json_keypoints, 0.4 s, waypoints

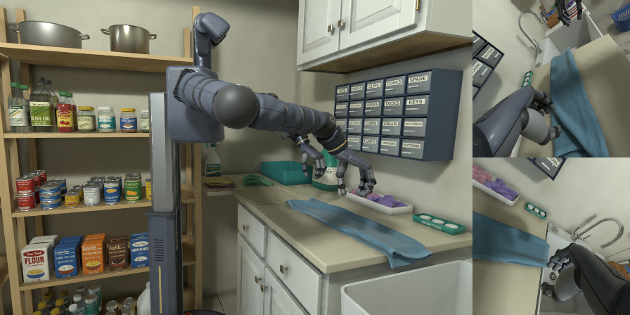R 558 -267 1083, 0 0 -100, 99 12 0, 31, tips 15 24 124, 21 70 125, 4 70 125, -13 70 122, -28 72 109. L 505 95 1057, 0 1 -100, -75 66 0, 31, tips 15 -23 124, 20 -69 125, 4 -70 126, -12 -70 122, -28 -72 109. Base. Camera 288 -1078 1286, -9 99 -13, 100 10 1
{"right": {"points": [558.3, -266.7, 1202.8, 532.6, -270.3, 1082.9, 583.7, -264.3, 1082.7], "thumb": [15.2, 23.5, 123.9], "index": [21.1, 69.8, 125.1], "middle": [4.3, 70.2, 125.0], "ring": [-12.6, 70.0, 121.8], "little": [-27.8, 72.1, 109.3]}, "left": {"points": [505.0, 94.3, 1176.7, 485.6, 111.9, 1056.8, 524.2, 78.0, 1056.6], "thumb": [14.6, -23.3, 124.3], "index": [20.4, -69.4, 125.2], "middle": [4.0, -70.0, 125.5], "ring": [-12.4, -69.9, 121.9], "little": [-27.6, -72.4, 109.2]}, "base": [0.0, 0.0, 0.000]}

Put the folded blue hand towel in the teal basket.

{"right": {"points": [526.1, -250.4, 1221.6, 499.9, -252.3, 1101.8, 551.1, -249.4, 1101.5], "thumb": [15.1, 23.2, 123.9], "index": [21.3, 69.9, 124.9], "middle": [4.3, 70.1, 125.0], "ring": [-12.4, 70.3, 121.9], "little": [-27.4, 72.7, 108.9]}, "left": {"points": [526.5, 76.9, 1182.1, 508.2, 96.5, 1062.2, 544.3, 58.7, 1061.9], "thumb": [14.6, -22.7, 124.3], "index": [20.4, -69.3, 125.2], "middle": [4.0, -70.3, 125.6], "ring": [-12.4, -70.0, 121.8], "little": [-27.5, -72.0, 109.0]}}
